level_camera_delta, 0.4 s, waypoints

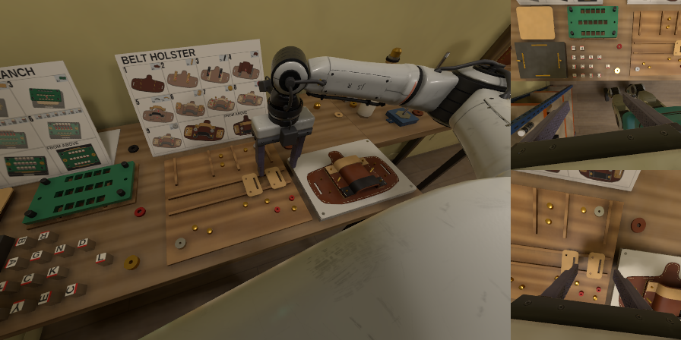R 60 410 333, 1 100 0, 95 -1 30, 84. L -378 158 0, 0 100 0, 90 0 43, 128. Base. Head -25 52. Camera 472, 0 79 62, 100 0 0

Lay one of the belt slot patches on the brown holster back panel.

R499511500500500501500 L501500500 B500500500 E501500
